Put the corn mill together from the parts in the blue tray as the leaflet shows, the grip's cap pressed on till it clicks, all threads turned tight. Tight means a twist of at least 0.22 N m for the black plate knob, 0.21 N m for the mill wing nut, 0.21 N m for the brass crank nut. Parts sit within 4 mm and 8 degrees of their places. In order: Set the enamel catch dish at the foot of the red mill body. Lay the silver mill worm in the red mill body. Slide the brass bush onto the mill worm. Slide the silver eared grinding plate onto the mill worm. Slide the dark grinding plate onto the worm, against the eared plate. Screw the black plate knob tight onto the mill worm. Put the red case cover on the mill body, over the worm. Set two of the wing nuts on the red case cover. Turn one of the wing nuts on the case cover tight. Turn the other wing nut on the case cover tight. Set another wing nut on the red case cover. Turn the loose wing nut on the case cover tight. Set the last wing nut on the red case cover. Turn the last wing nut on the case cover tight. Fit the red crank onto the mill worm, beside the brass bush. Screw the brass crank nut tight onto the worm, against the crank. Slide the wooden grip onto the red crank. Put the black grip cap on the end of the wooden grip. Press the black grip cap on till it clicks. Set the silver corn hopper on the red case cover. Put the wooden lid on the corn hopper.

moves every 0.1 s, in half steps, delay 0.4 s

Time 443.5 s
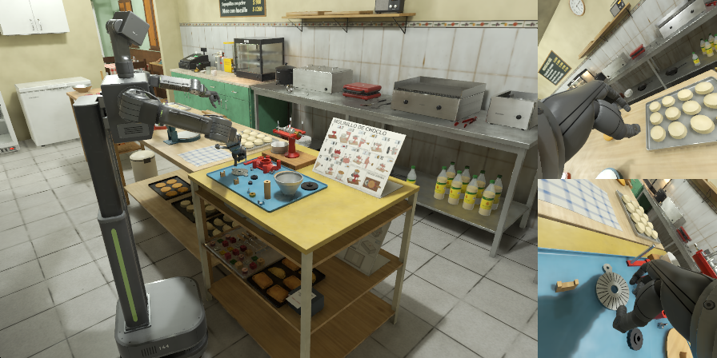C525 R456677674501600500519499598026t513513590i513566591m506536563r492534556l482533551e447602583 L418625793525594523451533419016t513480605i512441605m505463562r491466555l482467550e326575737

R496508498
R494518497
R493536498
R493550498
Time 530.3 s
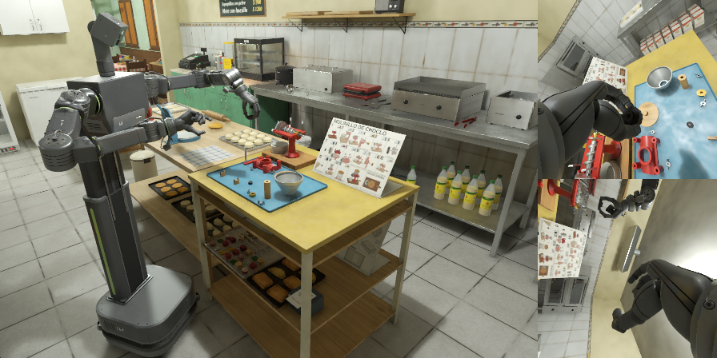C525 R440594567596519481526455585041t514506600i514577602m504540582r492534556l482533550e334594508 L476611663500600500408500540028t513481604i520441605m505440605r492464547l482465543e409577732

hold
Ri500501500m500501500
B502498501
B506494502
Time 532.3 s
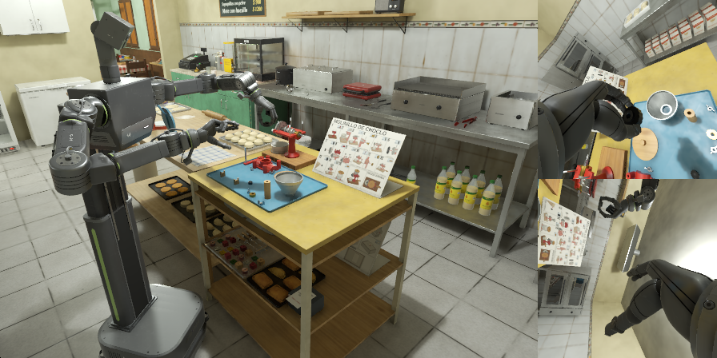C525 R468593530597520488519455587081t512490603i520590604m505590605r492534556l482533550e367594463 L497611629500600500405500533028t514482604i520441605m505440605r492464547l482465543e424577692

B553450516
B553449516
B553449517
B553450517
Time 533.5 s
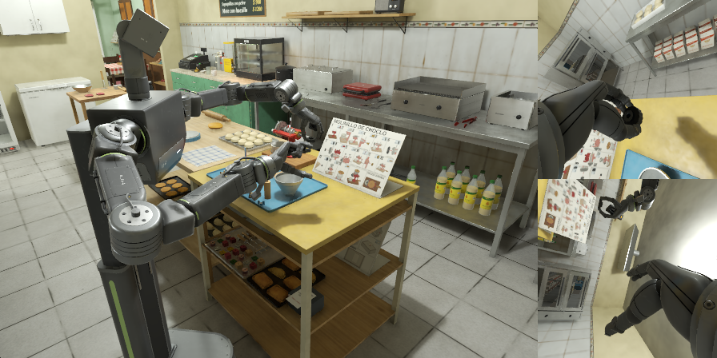C525 R526594470598520503507455589081t512490603i520590604m505590605r492534556l482533550e435594389 L539611572500600501402500519028t514482604i520441605m505440605r492464547l482465543e458577625

B535466511
B532469510
B529472509
B525476508
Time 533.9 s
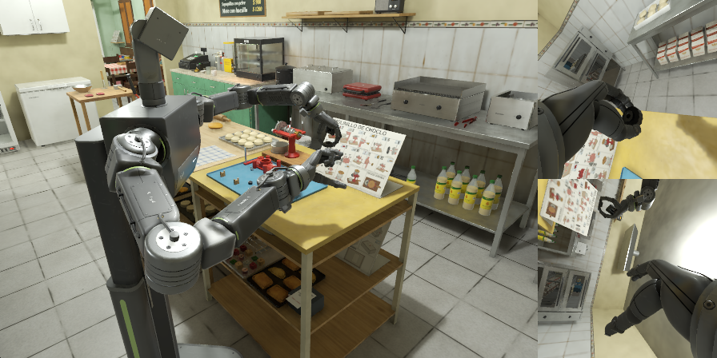C525 R544594455598520507503455589081t512490603i520590604m505590605r492534556l482533550e457594370 L553611557500600501401500514028t513482604i520441605m505440605r492464547l482465543e470577606

B522479507
B518483505
B513487504
B509491503
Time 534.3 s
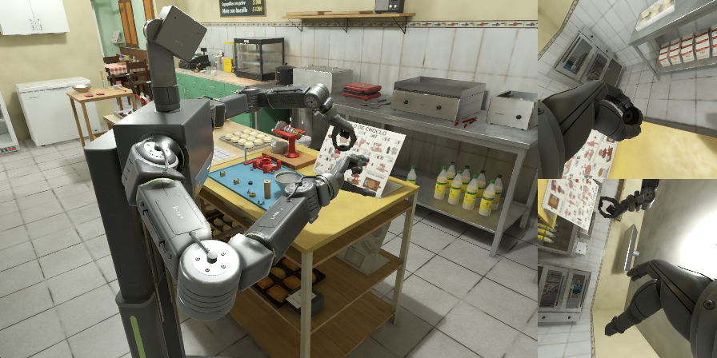C525 R558594444598519510500455589081t512490603i520590604m505590605r492534556l482533550e473594356 L564611546500600501401500511028t513482604i520441605m505440605r492464547l482465543e479577593

B505494502
hold
B502498503
B506495507
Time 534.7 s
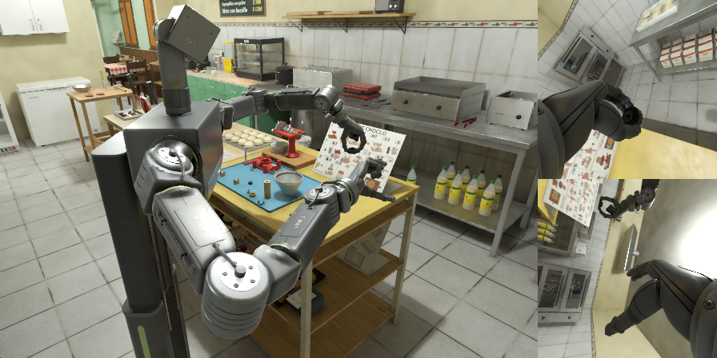C525 R567594437597520512498455589081t512490603i520590604m505590605r492534556l482533550e484594348 L570611540500600501400500509028t513482604i520441605m505440605r492464547l482465543e485577585

B509492512
B512489517
B515486521
B518483525
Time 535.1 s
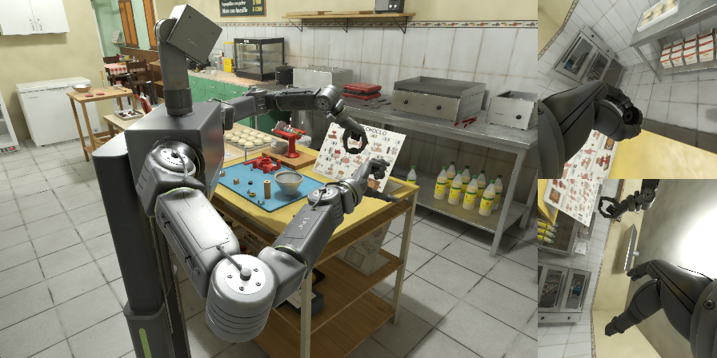C525 R567593437597519512498455589081t512490603i520590604m505590605r492534556l482533550e485594347 L570610540500600501400500509028t513482604i520441605m505440605r492464547l482465543e485577584

B521480529
B525478533
B528476537
B530473540
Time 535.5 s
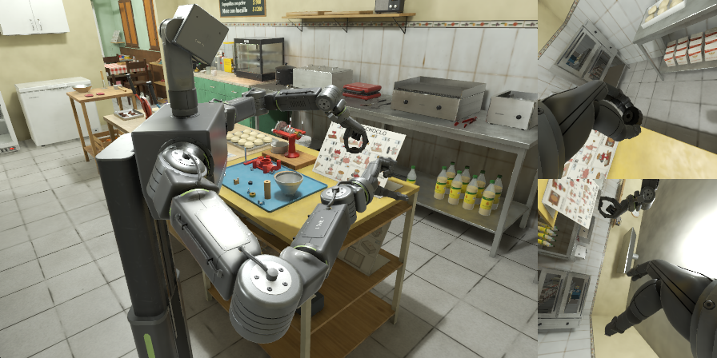C525 R575594439596520518493455589081t512490603i520590604m505590605r492534556l482533550e500594345 L572611542500600500400500503028t513482604i520441605m505440605r492464547l482465543e484577580

B533470544
B536468548
B538466551
B540464554
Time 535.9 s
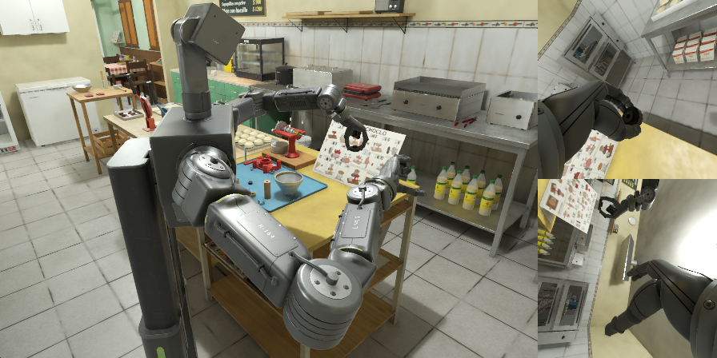C525 R587593444594519528483455588081t512490603i520590604m505590605r492534556l482533550e524594342 L574611546500600500400500493028t513482604i520441605m505440605r492464547l482465543e482577575

B543463558
B546461560
B548459562
B549458565
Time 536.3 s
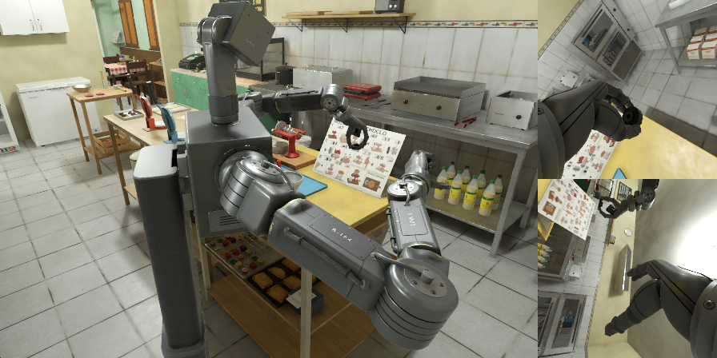C525 R604593453589519541470455584081t512490603i520590604m505590605r492534556l482533550e558594343 L576611552500600500402500478028t513482604i520441605m505440605r492464547l482465543e481577566

B551457568
B552455569
B553454570
B555454572
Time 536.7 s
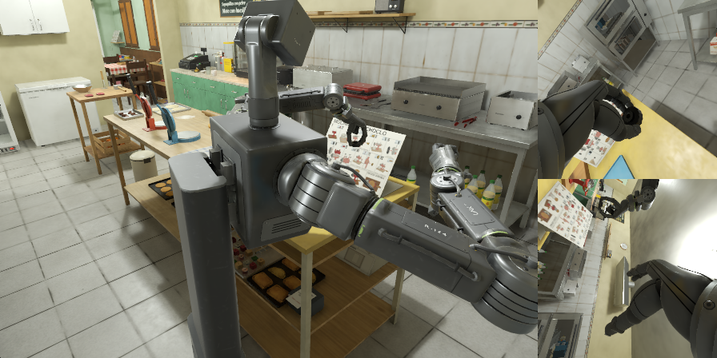C525 R620593466581519555457455578081t512490603i520590604m505590605r492534556l482533550e589594348 L577611559500600500407500462028t513482604i520441605m505440605r492464547l482465543e481577559

B556453573
B556452574
B557452575
B558452575
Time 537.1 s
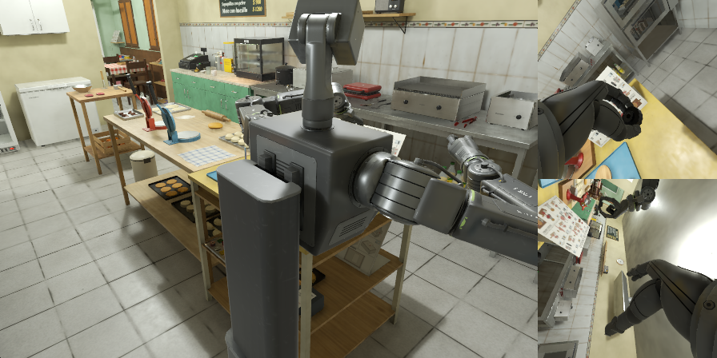C525 R640593488566519573440455566081t512490603i520590604m505590605r492534556l482533550e643594370 L576611568500600500419500442028t513482604i520441605m505440605r492464547l482465543e483577544

B557452575
B557452575
B557452575
B556452574
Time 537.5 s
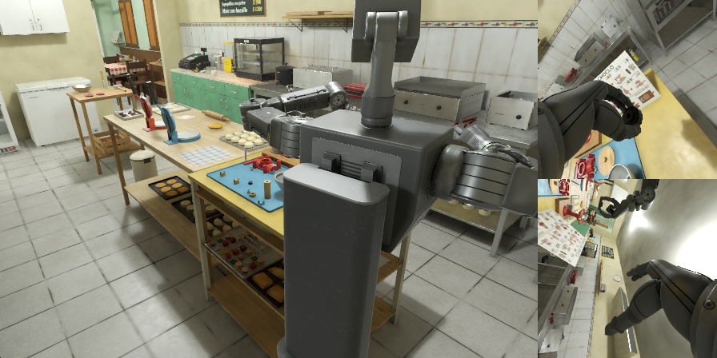C525 R653594511550519584428455553081t512490603i520590604m505590605r492534556l482533550e674594391 L574611576500600500432500427028t513482604i520441605m505440605r492464547l482465543e487577536

B555453573
B555454571
B554454570
B552455569
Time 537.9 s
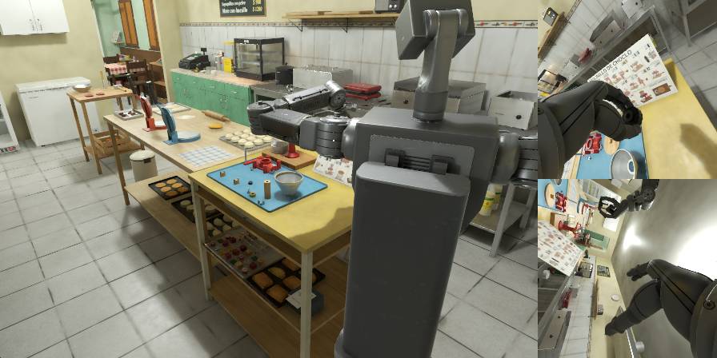C525 R661593539529519594418455535081t512490603i520590604m505590605r492534556l482533550e709594427 L569611585500600500451500413028t513482604i520441605m505440605r492464547l482465543e494577525

B550457567
B549459564
B547460562
B545461560
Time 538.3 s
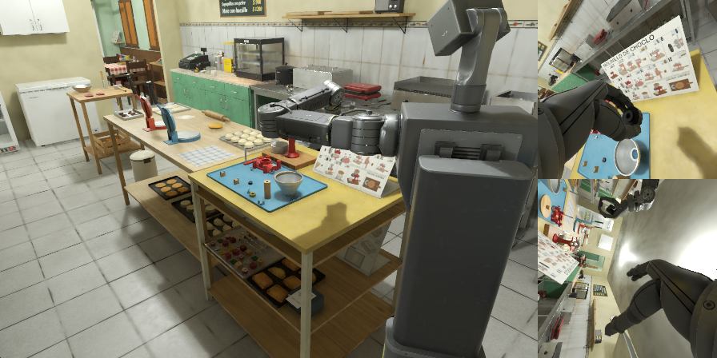C525 R663593567508519598412455516081t512490603i520590604m505590605r492534556l482533550e734594469 L564611592499600500471500404028t513482604i520441605m505440605r492464547l482465543e503577517

B543462557
B540464554
B538467550
B535469547
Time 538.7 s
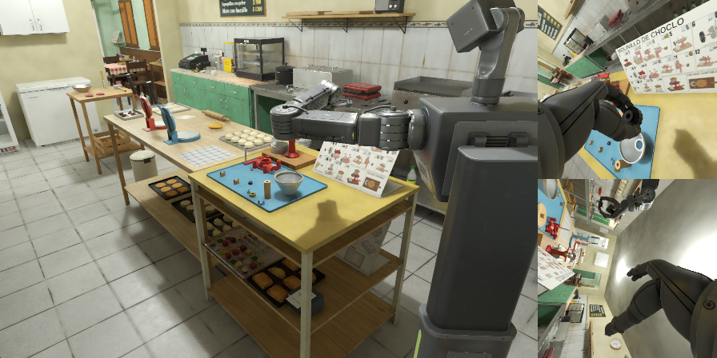C525 R659593593489519597411455498081t512490603i520590604m505590605r492534556l482533550e748594510 L557611597499600500490500400028t513482604i520441605m505440605r492464547l482465543e512577511

B532471544
B530474540
B527476536
B524478532
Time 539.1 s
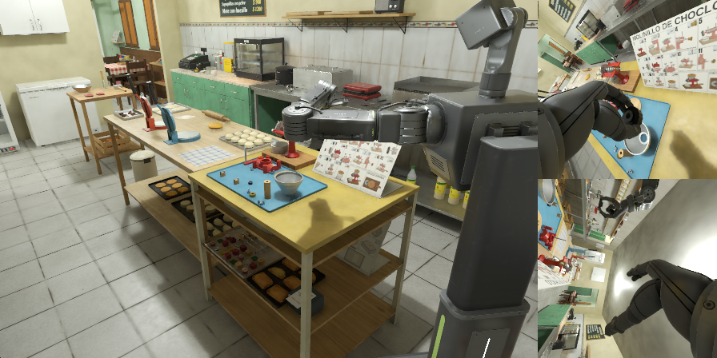C525 R652594615471519594412455482081t512490603i520590604m505590605r492534556l482533550e754594554 L550611600499600500509500400028t513482604i520441605m505440605r492464547l482465543e522577508

B520481528
B517484524
Lt501486497i499507499m500507497 B514487520
B512489515
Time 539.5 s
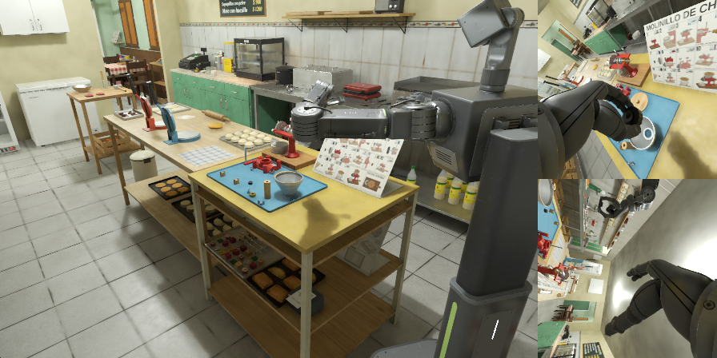C525 R645594627461520590415455473081t512490603i520590604m505590605r492534556l482533550e754594573 L545611602499600500519500402028t513482604i520441605m505440605r492464547l482465543e527577507

B508492511
B505495507
hold
B500498503
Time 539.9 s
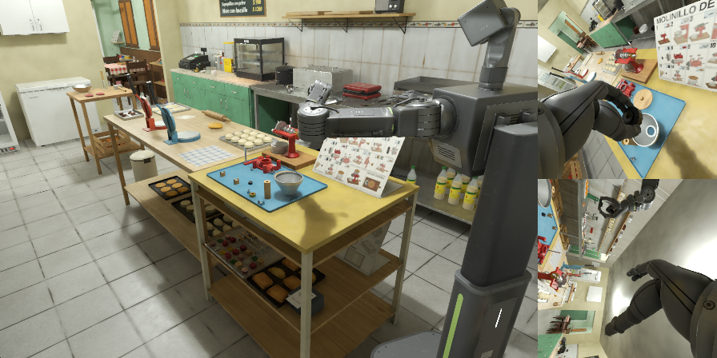C525 R639594636454519587417455466081t512490603i520590604m505590605r492534556l482533550e752594592 L542611602499600500527500404028t513482604i520441605m505441605r492464547l482465543e532577506

B500494506
B501489511
B501485516
B502481520
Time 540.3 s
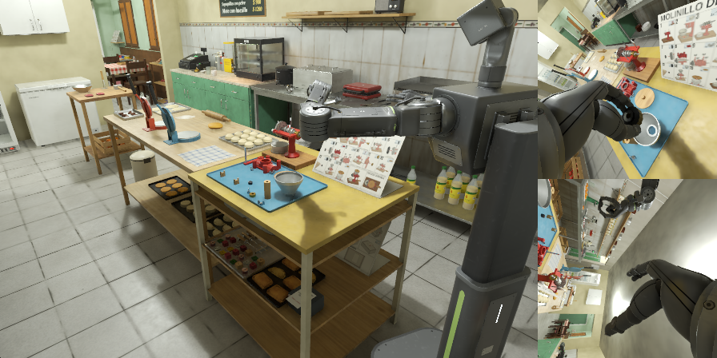C525 R638594638452520586418455465081t512490603i520590604m505590605r492534556l482533550e752594595 L542611602499600500529500404028t513482604i520441606m505441605r492464547l482465543e533577506

B503477524
B503473529
B503469534
B504465537
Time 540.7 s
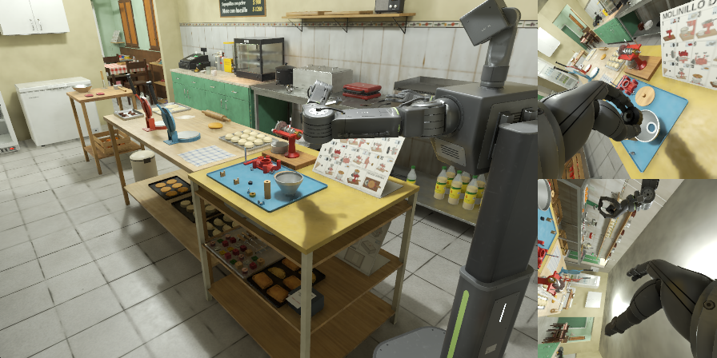C525 R637594638449520584419455461081t512490603i520590604m505590605r492534556l482533550e753594601 L542611599500600500533500406028t513482604i520441606m505441605r492464547l482465543e538577503

B504461541
B505458545
B505454548
B506451552
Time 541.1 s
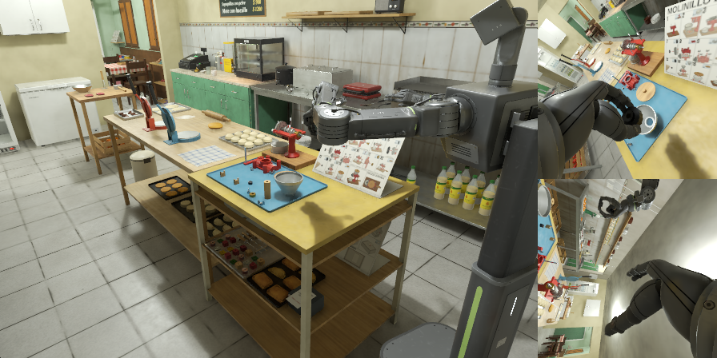C525 R635593641441519579423455454081t512490603i520590604m505590605r492534556l482533550e755594616 L544611593500600500541500409028t513482604i520441606m505441605r492464547l482465543e551577496

B507448555
B507445558
B507443561
B508441564
